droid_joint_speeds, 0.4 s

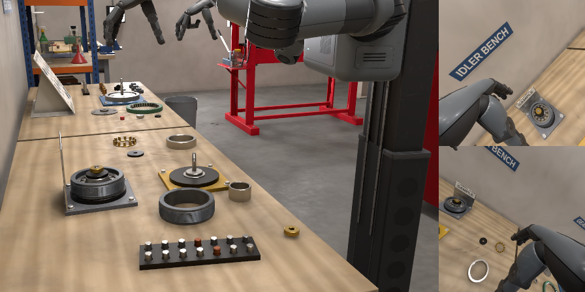R joints -8 57 39 140 68 -100 24, 411 -405 388, 0 0 -100, 100 0 0, 96, tips 17 -13 122, 29 106 123, 6 107 125, -13 40 69. L joints 73 44 -50 109 53 -97 69, 605 39 411, 0 0 -100, -100 0 0, 96, tips 17 13 122, 29 -106 123, 6 -107 125, -18 -107 121. Torso joints 786. Camera 574 1158 492, -15 -94 -30, -99 15 0

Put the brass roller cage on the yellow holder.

[0.00, -0.01, -0.35, 0.00, -0.33, 0.13, 0.21, 0.00, 0.000, 0.000, 0.000, 0.000, 0.000, 0.000, 0.000, 0.000, 0.000, 0.000, 0.000, 0.000, 0.00, 0.00, 0.00, -0.01, 0.00, 0.00, 0.00, 0.00, 0.000, 0.000, 0.000, 0.000, 0.000, 0.000, 0.000, 0.000, 0.000, 0.000, 0.000, 0.000, 0.000]
